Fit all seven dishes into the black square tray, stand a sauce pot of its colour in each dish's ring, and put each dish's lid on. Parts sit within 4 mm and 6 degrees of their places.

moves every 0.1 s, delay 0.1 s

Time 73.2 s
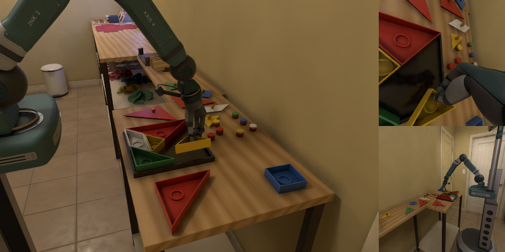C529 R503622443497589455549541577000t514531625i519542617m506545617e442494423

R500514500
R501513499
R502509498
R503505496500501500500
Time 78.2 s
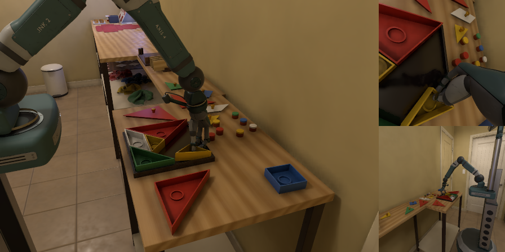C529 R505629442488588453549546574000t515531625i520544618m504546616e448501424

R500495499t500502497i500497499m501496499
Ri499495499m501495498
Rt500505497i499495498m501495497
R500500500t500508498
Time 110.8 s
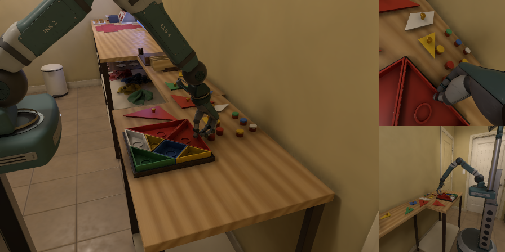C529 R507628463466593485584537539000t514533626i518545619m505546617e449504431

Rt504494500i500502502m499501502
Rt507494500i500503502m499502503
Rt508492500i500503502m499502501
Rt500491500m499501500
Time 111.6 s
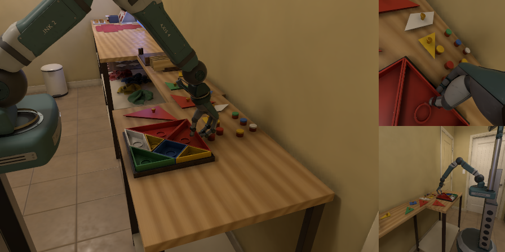C529 R508628463466593485584537539016t517516625i518548620m503547619e449504431

hold
Rt499497500i500502501
Ri500501502
Ri500499501
R500499500i500498501
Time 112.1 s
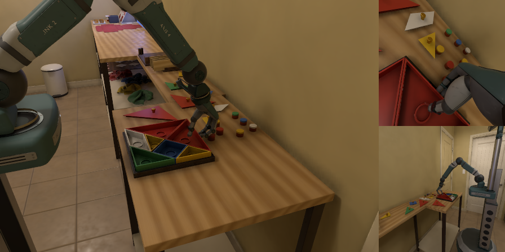C529 R507628463466593485584537539024t514509625i518548620m503547619e449504431

R500492500i500499500
R501484500i500500499
R501480500i500503500
R501482500t500501500i500502500m501500500
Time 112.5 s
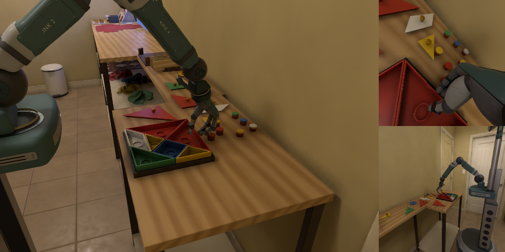C529 R508625463466593485584537539023t514509625i518547621m503548619e447502430

R500490500t501504500i501500500
R500497500t501505500i501499500m501500501
Rt501505500i501499500
hold
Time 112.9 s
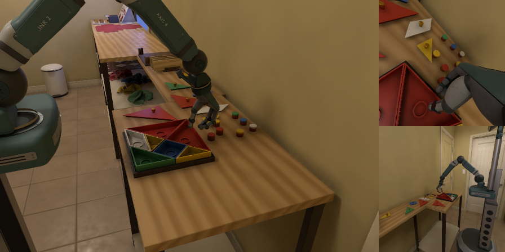C529 R508620463466593485584537539021t515512625i519548621m504548619e445499429

R501499501500500499500t500509500i502515504m500517505
R506496504502500496500t500504500i502528505m500523505
R512494509503499493500
R520495515505498489500i501514501m500514502
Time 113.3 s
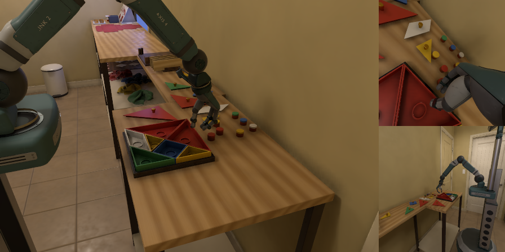C529 R510619464470594486585533540033t515519625i521567626m504565625e445499429

R527498520507498484500m500508501
R528499521508499483500
R525501519507499485500
R518505514505499489500
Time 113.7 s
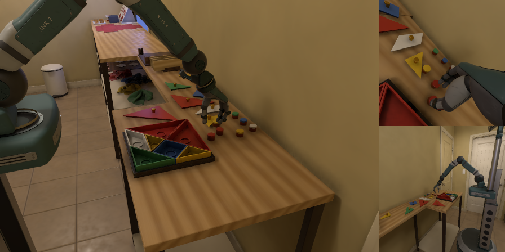C529 R520618472488599494589513544043t515518625i521575626m504575626e446501431

R510508508503499493500
R504506504502500496500
R501502501
hold
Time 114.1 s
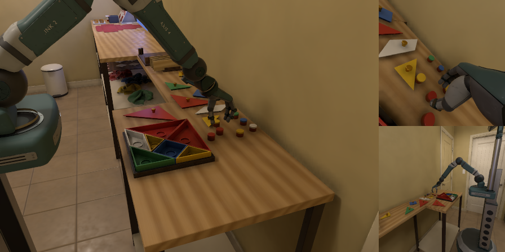C529 R526620477500600500589500546043t515518625i521575626m504576626e448504432

hold
R501510499
R501519499
R501521499
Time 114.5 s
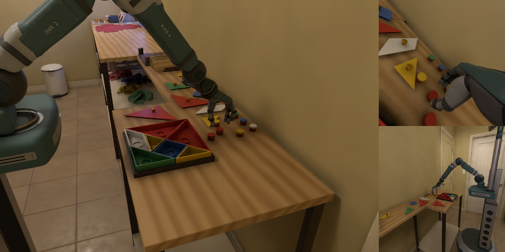C529 R526625476500600500589500545043t515518625i521575626m504576626e450506433

R500518499
R499510499
hold
R500500500
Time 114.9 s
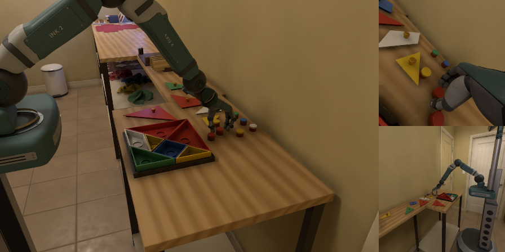C529 R526630476500600500589500545043t515518625i521575626m504576626e452509434

hold
Rt500507500i500494500m500494500
hold
Rt500506500i500494500m500494500
Rt500505500i500494500m500494500
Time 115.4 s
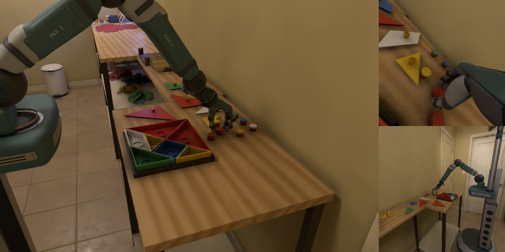C529 R526630476500600500589500545032t515523625i521570626m504571626e452509434

Rt500505500i500494500m500494500
Rt500505500i500493500m500494500
Rt500502500i500493500m500494500
Rt500503499i500497499m500498499
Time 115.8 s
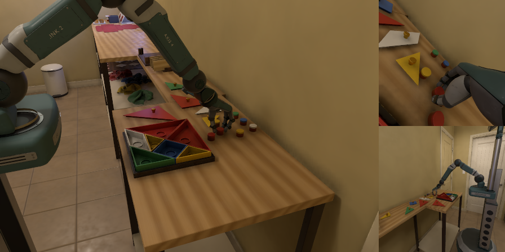C529 R526629476500600500589500545022t515527625i521563626m504564626e452509434

Rt501508498i500496498m500498498
Rt501510497
Rt501510498i499496499m500497499
Rt500506499
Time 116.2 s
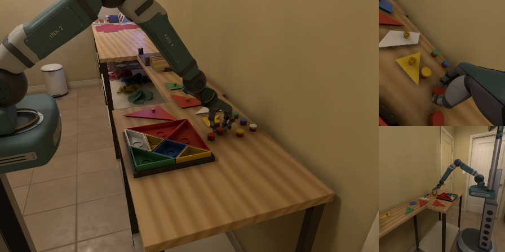C529 R526630476500600500589500545021t515528624i522563625m504565625e452509434

hold
hold
R500487500i500496499
R498474500
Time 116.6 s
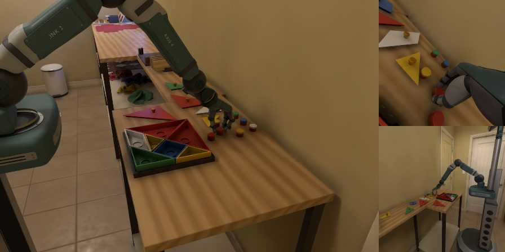C529 R526627476500600500589500545022t515527625i521563626m504564626e451508434

R489469498
R478470497500499500500
R464481496500497500500
R452493495499496500500t500508498
